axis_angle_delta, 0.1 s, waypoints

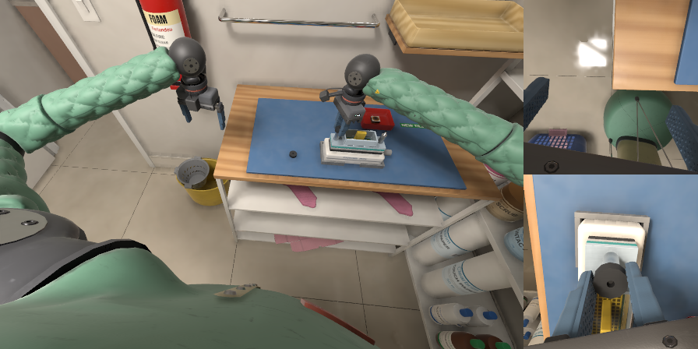R 755 -71 150, 0 0 -100, 88 48 0, 29. L 608 360 197, 0 0 -100, 0 -100 0, 110. Base. Camera 132 24 694, 54 16 -82, 29 -96 0

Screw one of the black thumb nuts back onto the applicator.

right position: 0.0 0.0 0.0; rotation: 0.00 0.00 -1.00 27.3; gripper: 1.9
left position: 0.0 0.1 0.0; rotation: 0.61 -0.79 0.08 0.1
base: 0.0 0.1 0.0
